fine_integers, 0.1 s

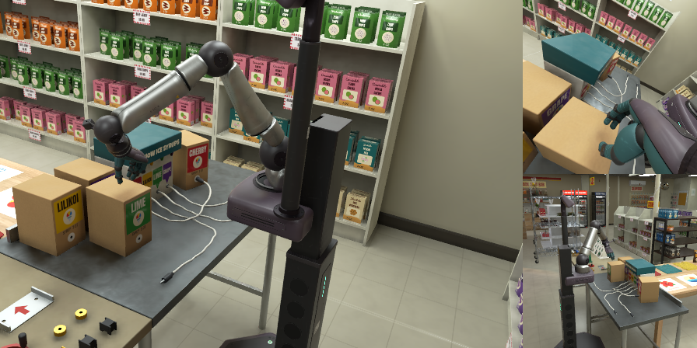R 446 262 252, 21 -2 -98, -3 -100 1, 31, tips 15 24 124, 24 70 126, 6 70 126, -10 41 66, -22 39 59. Base. Camera -471 1263 885, 38 -83 -41, -89 -45 9
44582,26241,25208,31094,-472,3276,3080,1479,2379,12446,2385,6961,12574,611,6957,12550,-962,4064,6577,-2153,3881,5935,0,0,0

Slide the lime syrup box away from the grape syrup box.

44542,26170,23866,31037,-307,3256,3071,1450,2346,12453,2439,7012,12581,573,7023,12529,-966,4084,6515,-2134,3874,5932,16,0,1
